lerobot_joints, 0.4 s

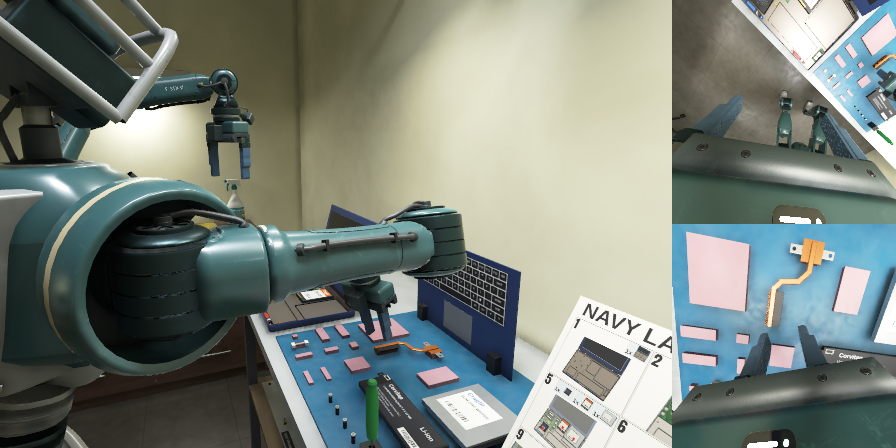R joints 90 27 -105 86 -105 75 71, 548 -141 77, 22 -13 -97, -15 -98 10, 40. L joints 141 37 -124 81 -52 98 -146, 471 249 406, 0 0 -100, 0 -100 0, 110. Torso joints 409. Base. Camera -120 -567 490, 76 62 -21, 63 -78 -1
{"right_j1.pos": 89.8, "right_j2.pos": 26.7, "right_j3.pos": -105.4, "right_j4.pos": 85.7, "right_j5.pos": -104.6, "right_j6.pos": 74.8, "right_j7.pos": 70.9, "right_grip.pos": 36, "left_j1.pos": 141.4, "left_j2.pos": 37.2, "left_j3.pos": -123.7, "left_j4.pos": 80.8, "left_j5.pos": -52.1, "left_j6.pos": 98.4, "left_j7.pos": -145.6, "left_grip.pos": 100, "t1.pos": 409.3, "forward.pos": 0.0, "left.pos": 0.0, "turn_left.pos": 0.0}

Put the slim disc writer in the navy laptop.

{"right_j1.pos": 89.7, "right_j2.pos": 26.5, "right_j3.pos": -105.4, "right_j4.pos": 85.5, "right_j5.pos": -104.5, "right_j6.pos": 74.8, "right_j7.pos": 70.8, "right_grip.pos": 36, "left_j1.pos": 141.3, "left_j2.pos": 37.1, "left_j3.pos": -123.7, "left_j4.pos": 80.6, "left_j5.pos": -52.2, "left_j6.pos": 98.4, "left_j7.pos": -145.7, "left_grip.pos": 100, "t1.pos": 409.3, "forward.pos": -33.7, "left.pos": -57.6, "turn_left.pos": 0.0}
